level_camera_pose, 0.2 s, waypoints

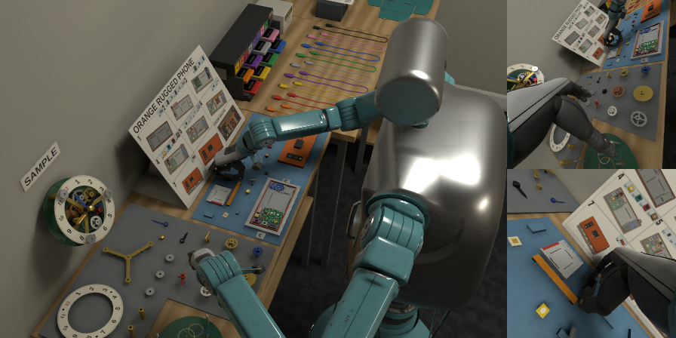R -92 1249 1119, 0 100 0, -98 0 18, 13, tips 17 27 107, 17 65 108, 6 44 65. L -111 1103 668, 0 100 0, 50 0 -87, 96, tips 15 12 123, 21 -106 124, 4 -106 125. Base. Camera 1253, -1 73 68, 100 1 0
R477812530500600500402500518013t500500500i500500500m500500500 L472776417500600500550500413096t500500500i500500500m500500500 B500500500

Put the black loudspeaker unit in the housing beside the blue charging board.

R477809530500600500402500519000t500503498i500495498 L472776417500600500550500414096
